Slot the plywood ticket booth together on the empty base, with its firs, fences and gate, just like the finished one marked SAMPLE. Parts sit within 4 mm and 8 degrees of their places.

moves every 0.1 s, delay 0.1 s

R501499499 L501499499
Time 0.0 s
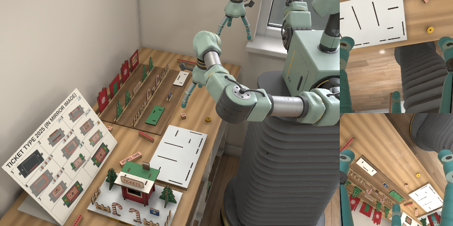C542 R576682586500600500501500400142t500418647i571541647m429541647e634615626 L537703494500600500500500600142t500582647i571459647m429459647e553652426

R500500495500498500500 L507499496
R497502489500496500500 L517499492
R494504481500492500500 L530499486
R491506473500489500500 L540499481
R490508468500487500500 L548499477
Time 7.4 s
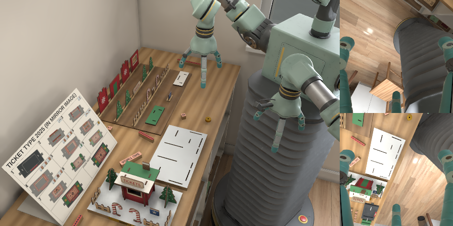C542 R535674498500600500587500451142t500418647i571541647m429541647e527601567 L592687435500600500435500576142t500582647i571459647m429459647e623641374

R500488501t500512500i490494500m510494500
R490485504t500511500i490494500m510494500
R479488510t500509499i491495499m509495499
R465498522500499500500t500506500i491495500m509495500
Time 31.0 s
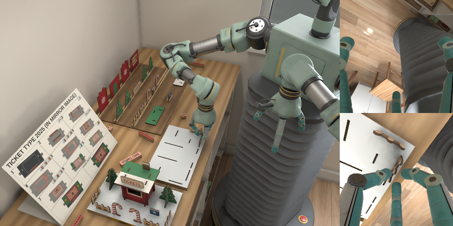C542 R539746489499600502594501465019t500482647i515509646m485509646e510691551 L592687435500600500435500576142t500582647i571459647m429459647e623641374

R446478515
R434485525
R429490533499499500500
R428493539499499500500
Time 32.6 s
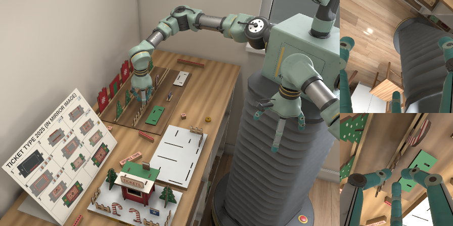C542 R475745542500600500594500467019t500482647i515509646m485509646e521667592 L592687435500600500435500576142t500582647i571459647m429459647e623641374

hold
hold
hold
hold
hold
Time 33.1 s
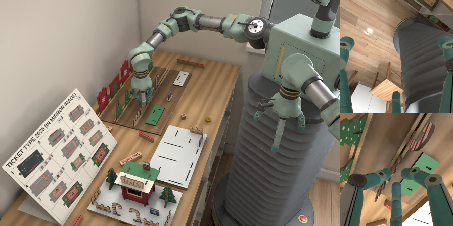C542 R475747543500600500594500467019t500482647i515509646m485509646e521668592 L592687435500600500435500576142t500582647i571459647m429459647e623641374

hold
R501498499
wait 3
R502502500
R502507500
R502514500
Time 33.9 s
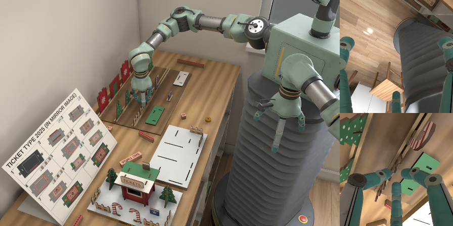C542 R475748542500600500594500467019t500482647i515509646m485509646e521668592 L592687435500600500435500576142t500582647i571459647m429459647e623641374

R501519500t500505500i497498500m503498500
R501519500i496498500m504498500
R501515500t500505500i496498500m504498500
R501508500t500505500i496498500m504498500
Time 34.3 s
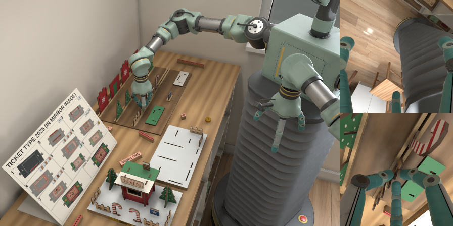C542 R475754542500600500594500467012t500486647i513507647m488507646e521671591 L592687435500600500435500576142t500582647i571459647m429459647e623641374

R501503501t500505500i496497500m504497500
Rt500501500i496497500m504497500
R501499500i500500499m504497500
Rt500500499i501500499m505496499
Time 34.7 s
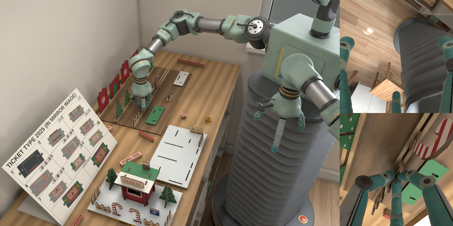C542 R474755543500600500594500467006t500488648i509506647m491506647e521672590 L592687435500600500435500576142t500582647i571459647m429459647e623641374

Rt500503499i498498499m502498499
Rt500516492i482489489m516490488
Rt500528482i468482474m529482472
R501493500t500535474i464478462m536478460
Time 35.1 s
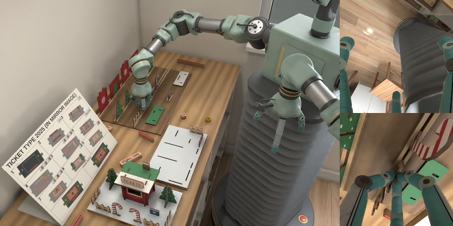C542 R474756543500600500594500467000t500490647i506504645m495504646e521672590 L592687435500600500435500576142t500582647i571459647m429459647e623641374

R502483500t500533474i465479462
R504470495500499500500i465479463m535479462
R507459486500497500500t500532475
R512458470500491500500
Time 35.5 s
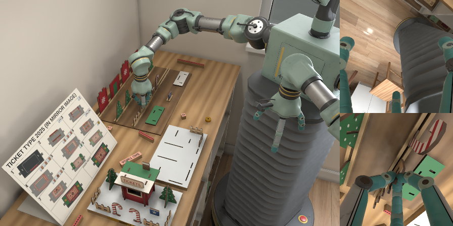C542 R475750542500600500594500467000t500491646i505504645m496505645e521670591 L592687435500600500435500576142t500582647i571459647m429459647e623641374

R519463451500482500500
R525473436500473500500
R529482427500467500500e477509459
R530489424500464500500
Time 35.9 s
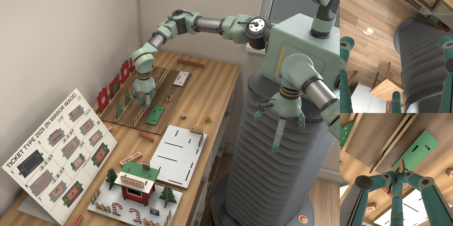C542 R480739526500600500599500487000t500491646i505504645m496505645e518669587 L592687435500600500435500576142t500582647i571459647m429459647e623641374

R530494423500464500500
R531497422500464500500
R531499422500464500500
R531500422500464500500
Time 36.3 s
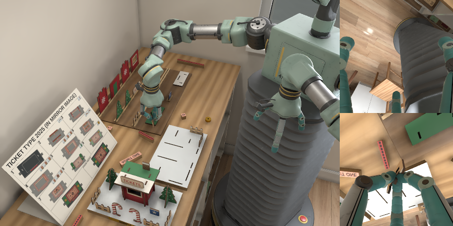C542 R489738501500600500596500528000t500491646i505504645m496505645e510673571 L592687435500600500435500576142t500582647i571459647m429459647e623641374

R531500423500464500500
R531501423499464500500
R531501423499464500500
R531503423499464500500
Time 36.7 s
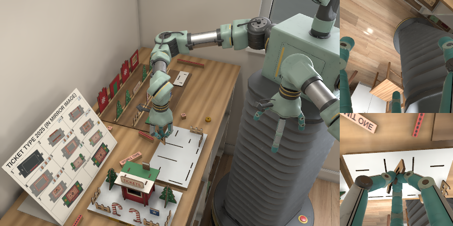C542 R499738475500600500577500564000t500491646i505504645m496505645e505675548 L592687435500600500435500576142t500582647i571459647m429459647e623641374

R530505423500464500500
R529509427500467500500
R526514433500473500500
R521519448499481500500
